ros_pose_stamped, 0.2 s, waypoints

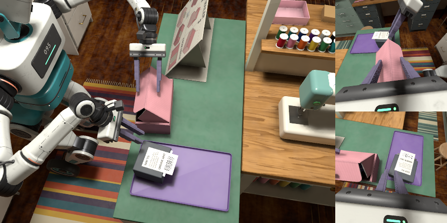R 546 -245 135, 53 8 -84, 8 -100 -5, 22. L 540 -55 164, 10 -71 -70, -99 -13 -1, 66. Base. Camera 737 -615 1016, -11 48 -87, 98 18 -2
right_pose: {position: {x: 0.5464, y: -0.2445, z: 0.1349}, orientation: {x: -0.959, y: -0.032, z: -0.279, w: 0.035}}
right_gripper: {position: 0.0220}
left_pose: {position: {x: 0.5400, y: -0.0547, z: 0.1636}, orientation: {x: 0.691, y: -0.610, z: 0.293, w: 0.253}}
left_gripper: {position: 0.0661}
base: {forward: 0.0000, left: 0.0000, turn_left: 0.000}

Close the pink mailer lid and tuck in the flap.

right_pose: {position: {x: 0.5714, y: -0.2705, z: 0.1249}, orientation: {x: -0.989, y: 0.016, z: -0.143, w: 0.017}}
left_pose: {position: {x: 0.5439, y: -0.0540, z: 0.1336}, orientation: {x: 0.691, y: -0.613, z: 0.287, w: 0.254}}
left_gripper: {position: 0.0658}
base: {forward: -0.0001, left: 0.0000, turn_left: 0.000}
